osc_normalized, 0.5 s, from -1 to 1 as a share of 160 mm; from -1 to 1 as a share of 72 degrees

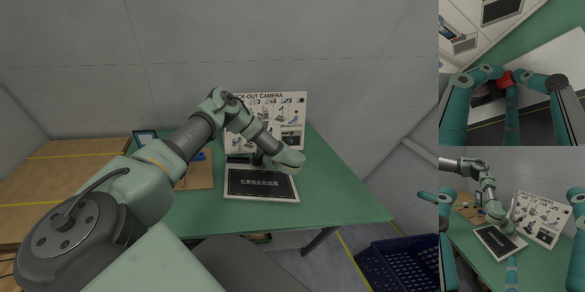R 537 -177 346, 8 99 9, 93 -4 -35, 142, tips 0 -82 147, 71 41 147, -71 41 147. L 633 231 49, 52 48 -71, 62 -78 -7, 18, tips 0 11 145, 18 -11 147, -17 -9 147. Base. Head 41 41. Camera 92 52 597, 57 49 -66, 65 -76 -1

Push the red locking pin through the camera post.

[-0.003, 0.002, 0.002, 0.000, 0.000, 0.000, -1.00, 0.000, 0.000, 0.000, 0.000, 0.000, 0.000, 0.000, 0.000, 0.000, 0.000, 0.000, 0.000, 0.000, 0.000, 0.000, 0.51, 0.000, 0.084, 0.000, 0.054, -0.004, 0.001, -0.063, -0.017, 0.004, 0.000, 0.000, 0.000, 0.000, 0.000]
